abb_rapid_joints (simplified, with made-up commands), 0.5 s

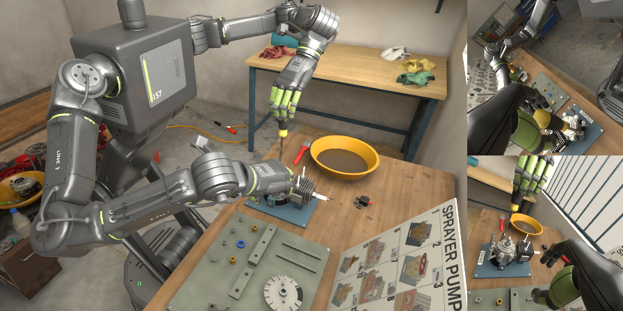R joints 44 46 -33 103 92 -69 -21, 477 -141 1013, -3 33 -94, 49 83 27, 46, tips 15 16 124, 23 77 125, 6 77 125, -10 40 66, -21 39 59. L joints 99 40 -85 97 124 -74 -48, 423 74 1103, 0 1 -100, 25 97 1, 47, tips 14 -16 124, 21 -77 125, 4 -77 125, -12 -78 122, -28 -80 109. Torso joints 450. Base. Camera 651 -596 1476, -40 70 -60, 87 48 -2
T_ROB_R: MoveAbsJ [43.9,46.0,-32.7,103.4,92.1,-68.5,-20.8], v10, fine, tool0;
T_ROB_R: g_MoveTo 45.7;
T_ROB_R: Set_thumb [14.9,16.3,124.4];
T_ROB_R: Set_index [23.4,76.7,125.3];
T_ROB_R: Set_middle [6.0,77.4,125.3];
T_ROB_R: Set_ring [-9.8,40.2,66.0];
T_ROB_R: Set_little [-21.4,38.8,59.2];
T_ROB_L: MoveAbsJ [98.7,39.7,-84.9,97.3,124.4,-74.1,-47.5], v10, fine, tool0;
T_ROB_L: g_MoveTo 46.7;
T_ROB_L: Set_thumb [14.5,-15.6,124.5];
T_ROB_L: Set_index [21.0,-77.3,125.4];
T_ROB_L: Set_middle [4.1,-77.4,125.2];
T_ROB_L: Set_ring [-12.4,-78.1,121.9];
T_ROB_L: Set_little [-27.9,-79.6,109.5];
Set_torso [449.9];
Set_base [0.0,0.0,0.0];

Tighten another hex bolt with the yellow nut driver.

T_ROB_R: MoveAbsJ [43.8,45.9,-32.8,103.2,92.0,-68.4,-21.0], v10, fine, tool0;
T_ROB_R: Set_thumb [14.9,16.5,124.4];
T_ROB_R: Set_index [22.7,76.7,125.2];
T_ROB_R: Set_middle [6.0,77.4,125.2];
T_ROB_R: Set_ring [-9.8,40.2,65.8];
T_ROB_R: Set_little [-20.9,38.9,58.7];
T_ROB_L: MoveAbsJ [112.4,46.5,-98.7,118.1,95.2,-55.0,20.4], v200, fine, tool0;
T_ROB_L: g_MoveTo 47.1;
T_ROB_L: Set_thumb [14.4,-15.4,124.2];
T_ROB_L: Set_index [21.4,-78.0,124.9];
T_ROB_L: Set_middle [4.4,-78.0,125.2];
T_ROB_L: Set_ring [-12.4,-78.4,121.7];
T_ROB_L: Set_little [-27.9,-79.8,109.4];
Set_torso [451.5];
